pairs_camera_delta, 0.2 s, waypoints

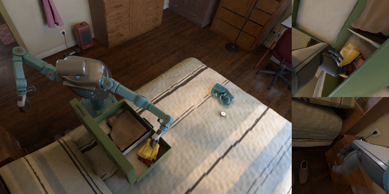R -972 91 1510, -6 55 83, -17 81 -56, 36, tips 15 21 124, 21 72 125, 4 72 125. L 68 366 1406, -9 87 48, 67 -30 68, 27, tips 16 -28 124, 21 -72 125, 4 -68 125. Base. Camera 1409, 7 -61 -79

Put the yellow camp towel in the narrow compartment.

R: position x=+0 y=+0 z=+0 rotation rx=+0.1 ry=-0.1 rz=-0.1 grip=+1 thumb thumb_x=+0 thumb_y=-1 thumb_z=+0 index index_x=-1 index_y=+1 index_z=+0 middle middle_x=+0 middle_y=+1 middle_z=+0 | L: position x=+11 y=-20 z=-9 rotation rx=+2.4 ry=+2.0 rz=-1.3 grip=+1 thumb thumb_x=+0 thumb_y=+1 thumb_z=+0 index index_x=+0 index_y=+0 index_z=+0 middle middle_x=+0 middle_y=+0 middle_z=+0 | base forward=+0 left=+0 turn_left=+0.0
